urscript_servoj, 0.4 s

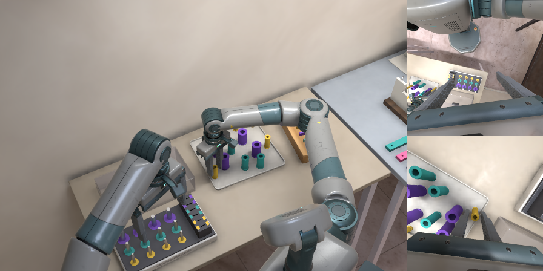R joints 89 53 -87 103 -91 92 -126, 599 -328 55, 0 0 -100, 7 100 0, 36. L joints 145 32 -88 102 144 -108 80, 369 132 488, 0 0 -100, 0 100 0, 128. Torso joints 613. Base. Camera -198 573 1550, 46 -49 -74, -76 -65 -4
servoj([1.5456, 0.9270, -1.5128, 1.7962, -1.5820, 1.6118, -2.2028]) # right
rq_move(184) # right
servoj([2.5242, 0.5558, -1.5291, 1.7725, 2.5077, -1.8792, 1.3943]) # left
rq_move(0) # left
set_torso([0.613])
set_base([0.000, 0.000, 0.0000])

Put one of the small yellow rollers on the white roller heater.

servoj([1.5421, 0.9272, -1.5137, 1.7950, -1.5841, 1.6080, -2.2040]) # right
rq_move(255) # right
set_base([0.000, 0.000, -0.0002])
